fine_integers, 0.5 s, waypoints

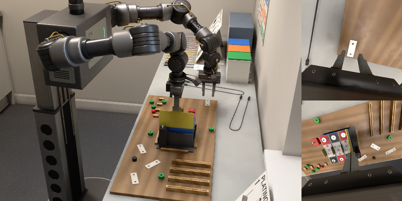R 505 -67 214, 0 0 -100, 10 -99 0, 0. L 581 366 72, 0 0 -100, -99 -13 0, 39. Base. Camera 798 -1446 1009, -25 84 -48, 96 28 -1
50458,-6729,21437,31338,1570,-36,31,58074,36623,7202,23572,-20706,0,3872,0,0,0

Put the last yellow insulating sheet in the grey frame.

50486,-6697,19268,31341,1570,-24,31,58048,36636,7215,23573,-20707,0,3873,2,0,4
